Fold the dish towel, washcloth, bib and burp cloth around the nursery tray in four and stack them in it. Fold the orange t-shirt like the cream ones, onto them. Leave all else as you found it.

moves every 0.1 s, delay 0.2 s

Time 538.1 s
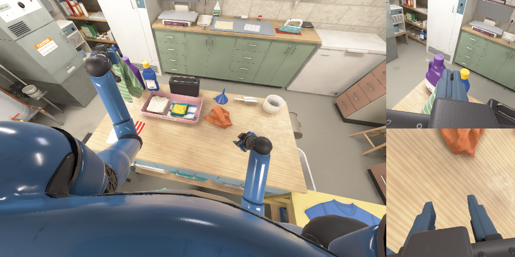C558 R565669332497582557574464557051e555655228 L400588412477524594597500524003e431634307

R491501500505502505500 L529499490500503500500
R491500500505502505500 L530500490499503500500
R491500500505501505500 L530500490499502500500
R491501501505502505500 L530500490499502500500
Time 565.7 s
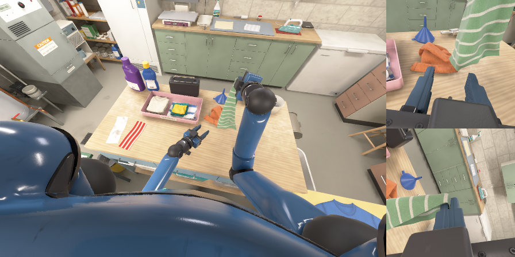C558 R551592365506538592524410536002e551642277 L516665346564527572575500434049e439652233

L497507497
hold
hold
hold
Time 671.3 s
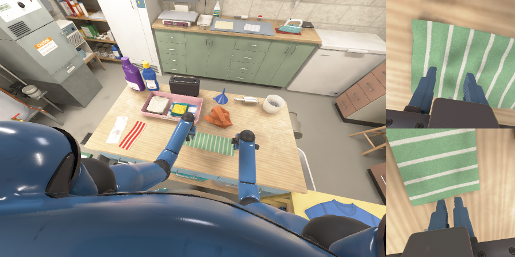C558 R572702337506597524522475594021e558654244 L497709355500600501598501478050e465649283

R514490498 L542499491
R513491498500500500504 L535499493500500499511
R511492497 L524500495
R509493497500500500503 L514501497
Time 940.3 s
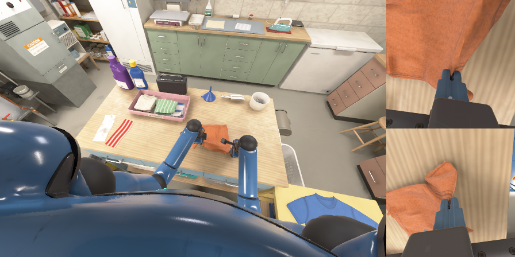C558 R559686320500597523479522405003e556655232 L514692340521597514479518404004e460653267

R506481511505501497500 L505493503503500499500
R506482510506501497500 L505493504502500499500
R506482510506501497500 L506494504502500499500
R506483510505501497500 L505494503503500500500
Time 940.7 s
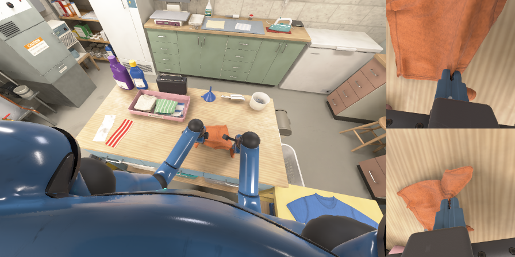C558 R562678325505595530480531407003e556655235 L517689342522596518479523405004e460653268

R505485509504500497500 L504494503503500500500
R504487507504500497500 L504495502502500499500
R503489505503500498500 L504496502
R502493503502500499500 L502498501501500500500
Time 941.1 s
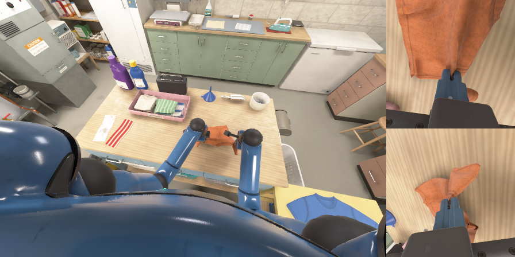C558 R565671329509592537481538410003e556655237 L519687344523595522480527406004e461653268

hold
hold
hold
hold
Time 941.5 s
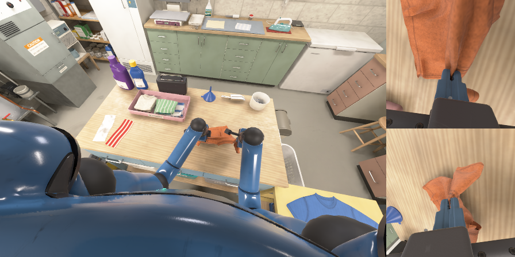C558 R565668331511591540481541411003e556655238 L520686344523595523480528406004e461653268

hold
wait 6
R499503498499500501500 L498500498
R498507495498500501500 L497500496499500500500
R497509493497500501500 L496500495
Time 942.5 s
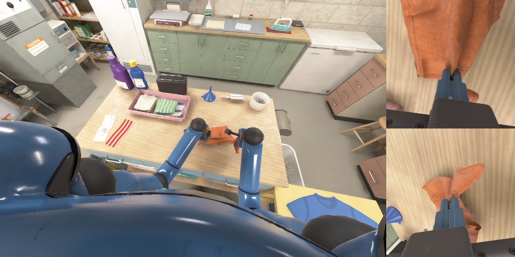C558 R565670330510592538481540410003e556655238 L519686343523595523480528406004e461653268

R497509493496500501500 L495500494499500500500
R496510493496500501500 L494501493
R495511492496500502500 L494501494499501499500
R494511491495500502500 L494501494498501499500
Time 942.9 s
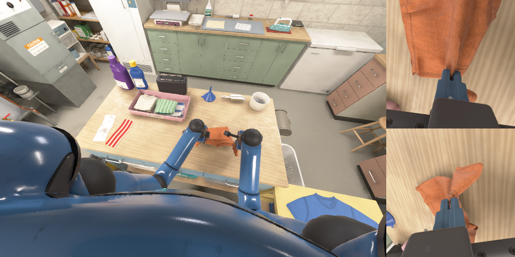C558 R563674327508594533480534408003e556655236 L517686341524595522480526406004e459654266

R494511492495500502500 L493501494
R493511492495499502500 L492501494499500500500
R492512491495499501500 L492501494498500500500
R490512491496500501500 L491501494498500500500
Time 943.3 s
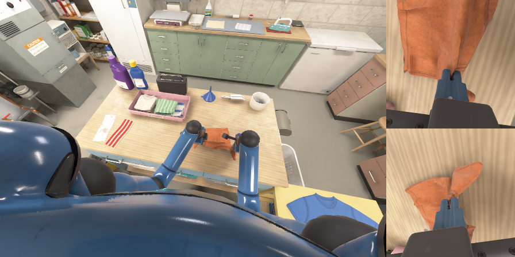C558 R561679324506596527480527406003e556655235 L514687339524595520479525405004e457654263

R489511492496500502500 L490501495498500500500
R488511492495500502500 L490501495498500500500
R486511491495500502500 L490501496498500500500
R486511491495500502500 L489502496498500500500
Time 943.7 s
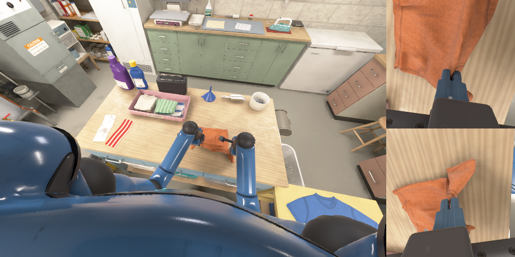C558 R556684320503598520480520404003e555655234 L510687336525595517479522405004e455655261

R486511492495500502500 L489502495498500500500
R486512493496500502500 L489501495498500500500
R486512493496500501500 L489501495498500500500
R486511492496500501500 L489501495498500500500
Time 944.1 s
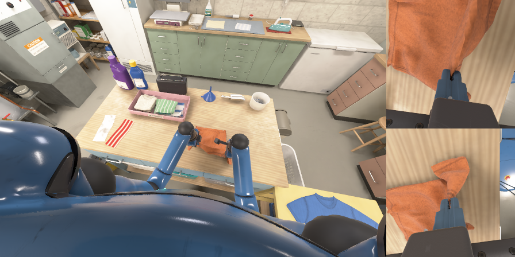C558 R549690316501599512479512403003e555655233 L505688334525596514479519404004e454655259

R486510492496500502500 L489501495498500500500
R486511493496500502500 L489501495
R486511494496500501500 L489501495499500500500
R487510495496499501500 L489501495
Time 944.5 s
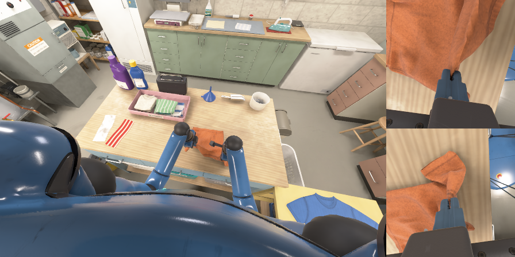C558 R544695313499600507479506402003e555655232 L500689332525596512479517404004e452655256

R488511496496500502500 L490501496499500500500
R490511498496500502500 L491501497499500499500
R492511500496500501500 L492501498
R493511500495500501500 L492502499499500500500
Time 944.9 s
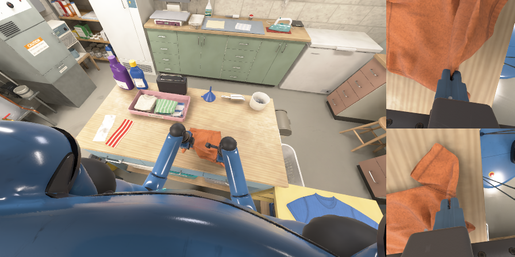C558 R538700311497600501479500402003e555655234 L496689330526596510479516404004e450655254

R494511500495500501500 L493502500498500500500
R495511501496500501500 L494503500498500500500
R496511501496500501500 L495504501498500501500
R497509501496500501500 L496505501498500501500
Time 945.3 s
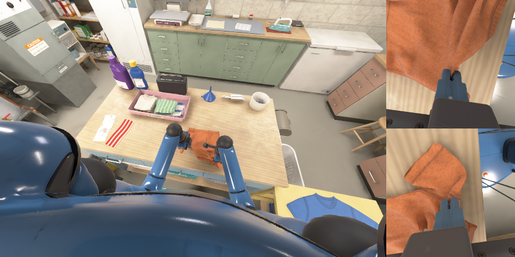C558 R535705311496600493479492402003e554655237 L492691330526596508479514403004e450655253

R497508501497500501500 L497504501
L498503500
R500501499
hold
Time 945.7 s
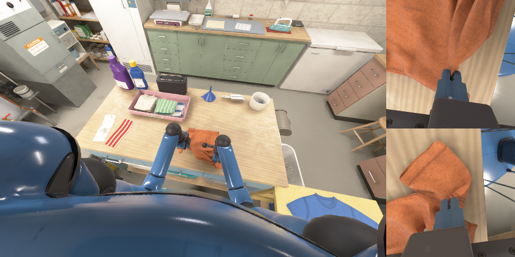C558 R534708312495599489480488403003e553655240 L491692330526596507479512403004e450655253

hold
hold
R500501498 L499500498
R499502496501500500500 L498501496
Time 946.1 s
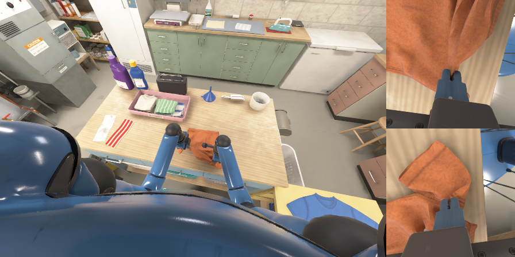C558 R534708312495599489479488403003e553655240 L491692330526596507479512403004e450655253

R499503495 L498502495
R499503493501500499500 L498502494
R499503493502500499500 L498503493
R499503492502500500500 L498503492
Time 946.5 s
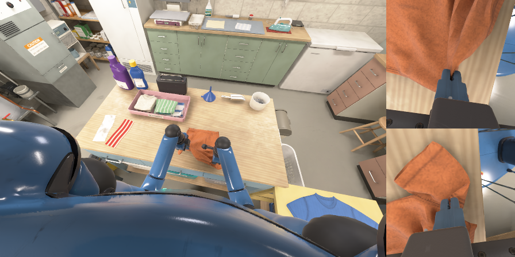C558 R534709309495599491479490403003e554655237 L490693328526596507479512403004e449655251

R499503492502500500500 L498503492
R499503493503500499500 L498503492
R500503492 L498503492
R500502493502500500500 L498502493
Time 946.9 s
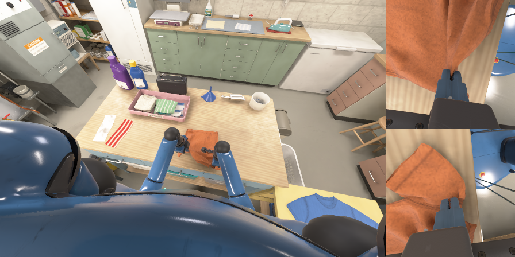C558 R533711306496600494479494402003e555655232 L490695325526596507479512403004e448655247

R500501494502500500500 L498502494
R500501495502500499514 L499502495
R500500497
hold
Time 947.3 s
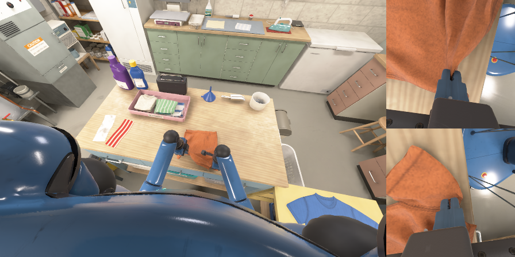C558 R533712304497600498479497402003e556655228 L489696322526596507479512403004e447655244

hold
hold
hold
R500499500500500500515
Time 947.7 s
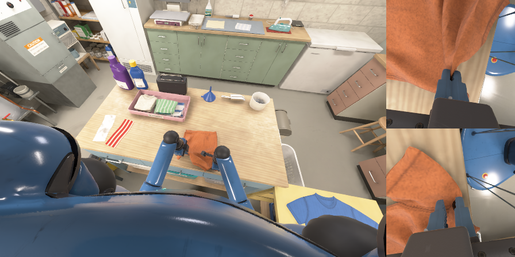C558 R534712303497600498479497402017e556655227 L489696322526596507479512403004e447655244

hold
R500497500500500500506
R500494500
R501491500
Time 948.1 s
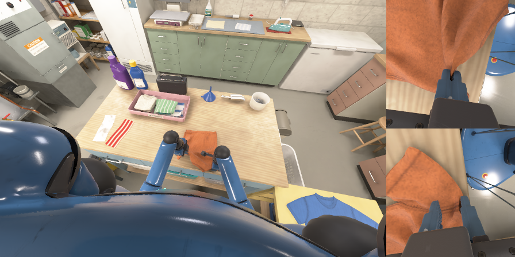C558 R534711303497600498479497402036e556655228 L489696322526596507479512403004e447655244

R503488499
R505486499
R506484500
R508482500500500500503 L500500499
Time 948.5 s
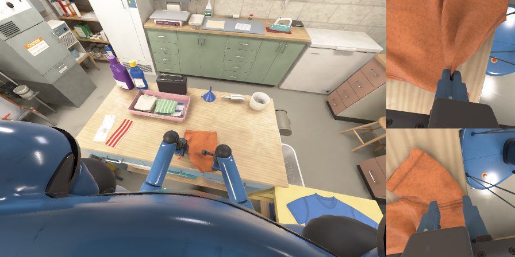C558 R535706303497600498479497402036e556655227 L489696322526596507479512403004e447655244

R510483501502500501500 L500502499499502502500
R512486502504500502500 L501505498499503505500
R514486503505500503500 L502507497500503506500
R516486504507499503500 L502508496500504507500
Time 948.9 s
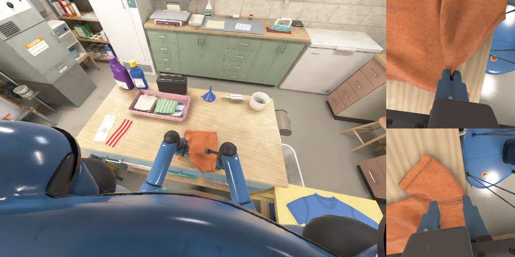C558 R540698304494600502479501402039e556655226 L489698321521598505476511404004e447655245

R519486505507499503500 L502508496500505508500
R521487506507499503500 L502509496500505509500
R522488507507500503500 L503510496500505509500
R523490508507500503500 L505510497501505508500
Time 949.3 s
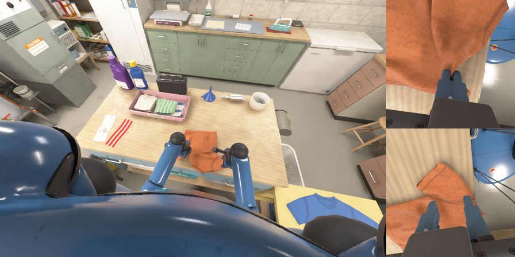C558 R547692306490599511480509402039e556655222 L490701320511599505469508405004e447655247

R524491509507499503500 L505510497501505508500
R524493509506499503500 L503510496501505509500
R524495509506500502500 L501511497500505508500
R523496508505500502500 L499511498500505506500
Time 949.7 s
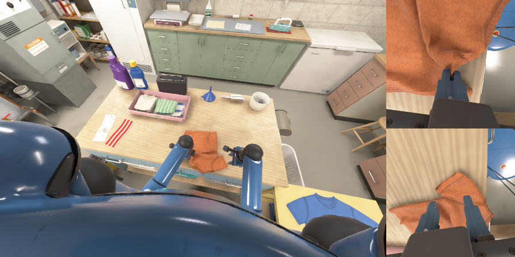C558 R558688310484596521481518404039e554655222 L492706318498600506461504408004e448655250

R520497507504500502500 L495511499499505504500
R517499506504500501500 L493510498498505502500
R510499504 L495506499499503501500
R503499501501500500500
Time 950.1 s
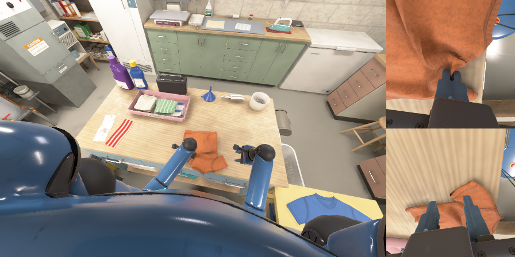C558 R567687313481594528480524405039e553655224 L490711318491600505453500411004e448655250

L500500500
hold
hold
hold
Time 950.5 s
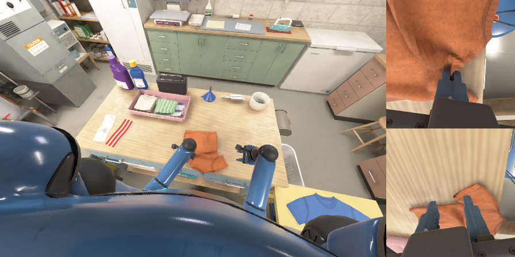C558 R568687313481594529480525405039e553655224 L490711318491599505453500412004e448655250

R499500501
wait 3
L497499499
L493499498
L490499498500499500500
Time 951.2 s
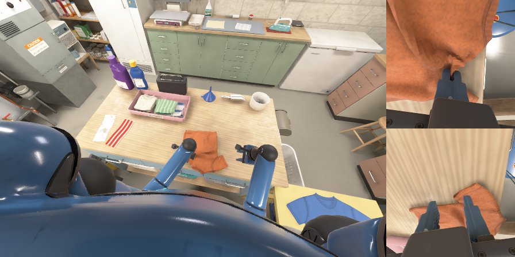C558 R568687314481594529480525405039e553655224 L490711318491600505453500412004e448655250

L489498497
L487498497500499500500
L486499497
L486500497500499501500
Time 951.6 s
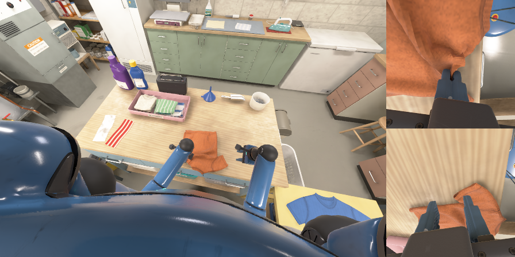C558 R568687314481594529480525405039e553655224 L485710316492600505454500411004e446655247

L486500498
L487500499
L487500498500500500500
L487501498
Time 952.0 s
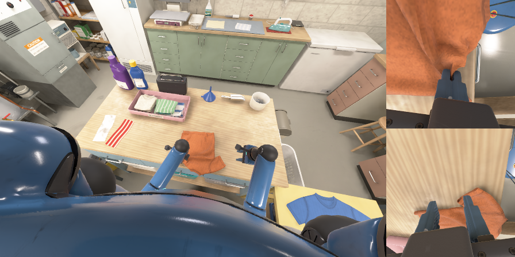C558 R568687314481594529480525405039e553655224 L479710316491599505455500411004e445654243

L488502499
L490502499
L491501499
hold
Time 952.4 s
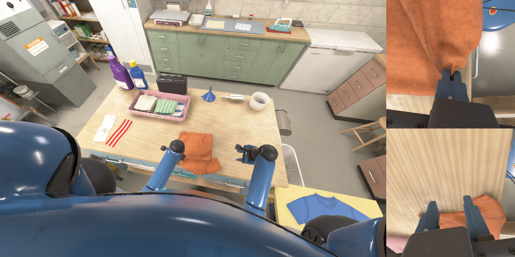C558 R568687314481594529480525405039e553655224 L473711315491600505455500411004e444654240

hold
hold
hold
R497501504 L500500501500500500514
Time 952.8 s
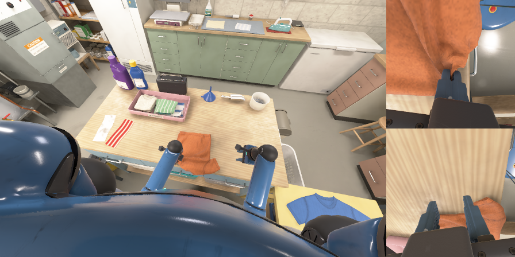C558 R568687314481594529480525405039e553655224 L472711315491599505455500411004e444654239

R493502508500500500497 L500499502500500500532
R491502510500500499500 L500498503
R490502512 L500497503500500500531
R489502513500501499497 L500494502
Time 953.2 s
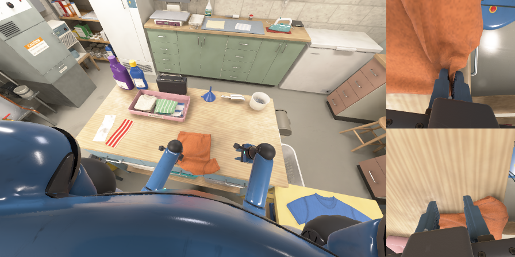C558 R565688317482594529480525405036e554655226 L472711316491599505455500411032e444654240

R489502514500501499494 L501489502
R488502515500500499500 L500486502501499499500
R487502516501500499497 L500484503502498497500
R486502517501500499500 L499482505502498496500
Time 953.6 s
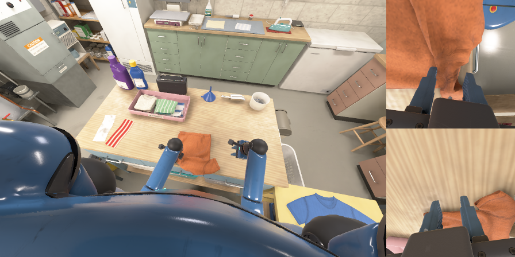C558 R560689323484594529480525405030e555655230 L472706317492600506456501410042e445654241

R486503517500500499496 L499482507502498495496
R485503518500501499500 L499484510502497495500
R484503518501501498497 L500487513502497495491
R485503518 L501489518503497496500
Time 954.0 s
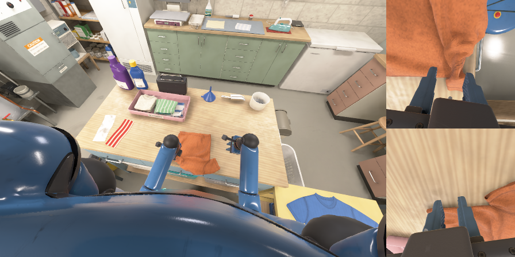C558 R554691331485595529480526406023e556655237 L472699320499600509459507409037e446654241

R485503519500500499496 L501490523503496496494
R485503519500500499500 L501491527502496495500
R484503519501500499497 L502492531502497495495
R484503519501500498500 L503494532503497495500
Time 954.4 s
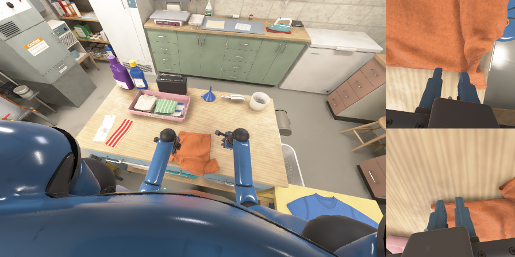C558 R546692340488595530480527406013e555654244 L472694332506599513466514407022e449655248

R485503518500501498497 L504496532503496495495
R485502518 L503497531503497496500
R485502517501500499500 L503499529503497496494
R486503516501500499500 L503500528503497496500
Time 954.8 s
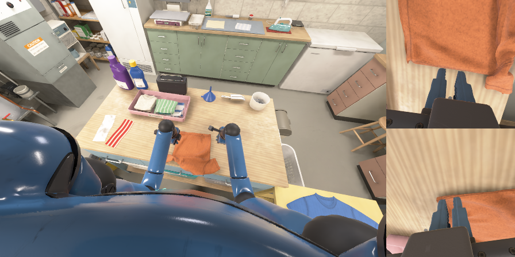C558 R540694347491595530480528406010e553652251 L474692344512598517471519406017e451655258

R487502516500500499497 L503501527503498496500
R487502515500500499500 L503503525503498497500
R488502514501501499495 L503504524503498497496
R489502513 L504504522502499497500
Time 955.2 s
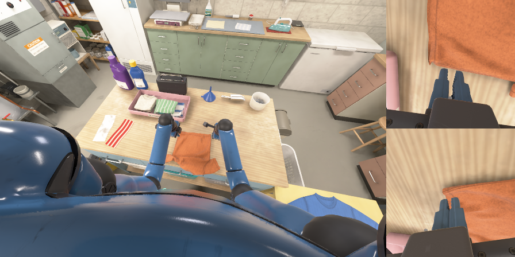C558 R533695355493595531480529406000e551650259 L475694357517596522476525406004e452654267

R490502512500500499500 L503504519502499497495
R492501511 L502504517502499498500
R493500509500500499500 L502504515502499498500
R496501504 L502502508
